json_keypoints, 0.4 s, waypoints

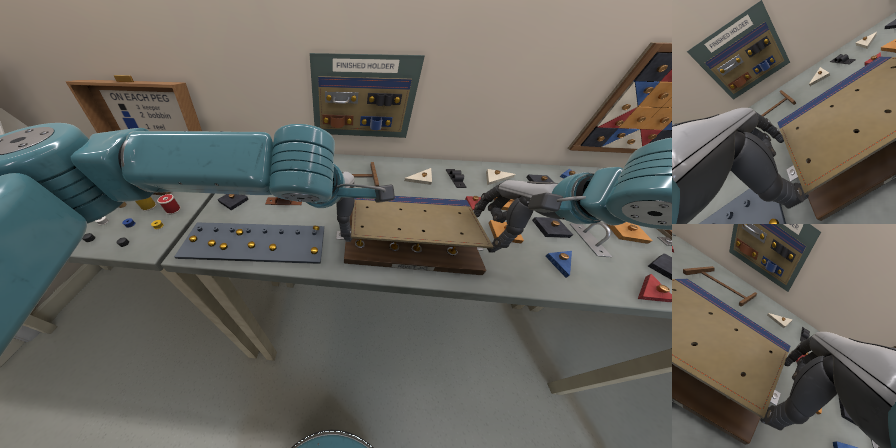R 528 -249 66, 3 20 -98, 100 -4 3, 47, tips 11 5 124, 15 90 123, 6 44 75. L 529 10 66, 4 -21 -98, -100 -2 -3, 47, tips 13 -4 123, 15 -89 124, 6 -44 74. Base. Head 5 46. Camera 207 7 381, 70 7 -72, 9 -100 0
{"right": {"points": [523.6, -272.9, 183.9, 494.3, -248.2, 65.4, 561.3, -250.6, 67.3], "thumb": [11.4, 4.9, 123.7], "index": [15.1, 90.0, 123.5], "middle": [6.1, 43.9, 74.5]}, "left": {"points": [524.5, 35.1, 183.3, 495.5, 9.1, 64.9, 562.8, 10.7, 67.2], "thumb": [12.8, -3.9, 123.0], "index": [15.0, -89.0, 123.9], "middle": [6.4, -43.7, 74.3]}, "base": [0.0, 0.0, 0.000], "head": [0.094, 0.798]}

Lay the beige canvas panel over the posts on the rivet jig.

{"right": {"points": [522.3, -270.7, 154.6, 494.1, -246.0, 35.9, 560.6, -247.8, 38.4], "thumb": [12.6, 4.8, 123.8], "index": [16.9, 89.7, 123.6], "middle": [6.1, 44.0, 74.5]}, "left": {"points": [523.2, 34.1, 153.8, 494.1, 7.9, 35.5, 561.3, 9.0, 37.8], "thumb": [18.2, -3.9, 123.0], "index": [16.6, -87.8, 124.1], "middle": [6.4, -43.9, 74.1]}, "base": [0.1, 0.0, 0.000]}
